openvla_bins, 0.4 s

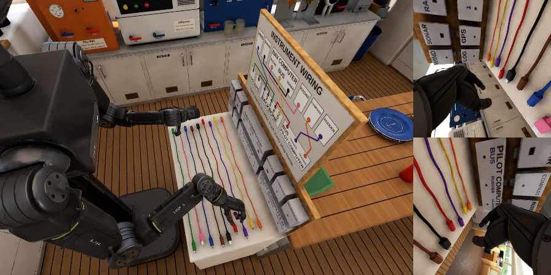R 110 305 730, 16 97 19, 97 -19 13, 13, tips 12 21 104, 13 57 105, 5 36 62, -8 34 56, -18 33 51. L -74 -115 1028, -16 -14 98, -97 20 -13, 12, tips 12 -22 104, 13 -57 106, 5 -37 63, -8 -34 55, -18 -33 50. Base. Camera 1661, -1 -58 -82

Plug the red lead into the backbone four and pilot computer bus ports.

128 144 150 128 127 127 40 128 128 128 128 128 128 128 128 128 128 128 128 128 128 128 158 134 147 128 127 131 38 128 128 128 128 128 128 128 128 128 128 128 128 128 128 128 128 128 128
